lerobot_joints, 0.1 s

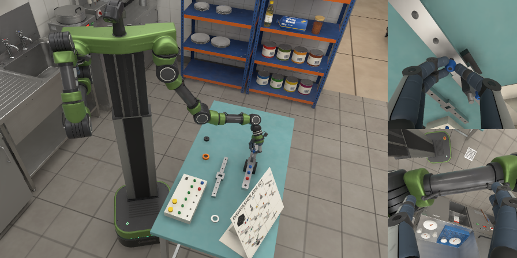R joints -4 81 128 -3 111 2, 253 -201 1659, 0 0 -100, 100 0 0, 126, tips 0 -75 146, 12 74 147, -12 74 147. L joints 87 25 59 37 -71 105, 175 778 967, -3 0 -100, 94 35 -3, 9, tips 0 12 145, 12 -14 147, -12 -13 147. Torso joints 844. Base. Camera 1488 93 2451, -72 15 -68, 17 98 3
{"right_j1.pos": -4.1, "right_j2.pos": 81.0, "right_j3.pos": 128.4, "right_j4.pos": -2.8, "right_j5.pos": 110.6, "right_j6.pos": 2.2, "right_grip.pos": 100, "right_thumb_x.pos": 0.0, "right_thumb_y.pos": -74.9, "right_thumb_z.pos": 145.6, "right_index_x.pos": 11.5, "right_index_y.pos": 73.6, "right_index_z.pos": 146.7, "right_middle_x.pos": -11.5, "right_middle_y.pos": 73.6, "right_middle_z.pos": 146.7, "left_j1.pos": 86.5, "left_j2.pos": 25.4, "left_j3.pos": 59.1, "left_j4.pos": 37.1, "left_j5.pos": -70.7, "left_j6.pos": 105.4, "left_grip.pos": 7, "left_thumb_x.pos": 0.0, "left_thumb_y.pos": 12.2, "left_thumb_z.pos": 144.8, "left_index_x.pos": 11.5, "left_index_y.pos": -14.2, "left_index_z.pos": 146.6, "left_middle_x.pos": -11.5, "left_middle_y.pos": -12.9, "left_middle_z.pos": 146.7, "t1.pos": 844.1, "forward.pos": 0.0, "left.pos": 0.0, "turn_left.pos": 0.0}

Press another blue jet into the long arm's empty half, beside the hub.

{"right_j1.pos": -4.1, "right_j2.pos": 81.0, "right_j3.pos": 128.4, "right_j4.pos": -2.8, "right_j5.pos": 110.6, "right_j6.pos": 2.2, "right_grip.pos": 100, "right_thumb_x.pos": 0.0, "right_thumb_y.pos": -74.8, "right_thumb_z.pos": 145.6, "right_index_x.pos": 11.5, "right_index_y.pos": 73.6, "right_index_z.pos": 146.8, "right_middle_x.pos": -11.5, "right_middle_y.pos": 73.6, "right_middle_z.pos": 146.8, "left_j1.pos": 85.1, "left_j2.pos": 25.9, "left_j3.pos": 57.7, "left_j4.pos": 34.2, "left_j5.pos": -69.2, "left_j6.pos": 106.6, "left_grip.pos": 0, "left_thumb_x.pos": 0.0, "left_thumb_y.pos": -4.6, "left_thumb_z.pos": 137.1, "left_index_x.pos": 11.5, "left_index_y.pos": 2.1, "left_index_z.pos": 139.7, "left_middle_x.pos": -11.5, "left_middle_y.pos": 2.0, "left_middle_z.pos": 140.4, "t1.pos": 844.1, "forward.pos": 0.0, "left.pos": 0.0, "turn_left.pos": 0.0}
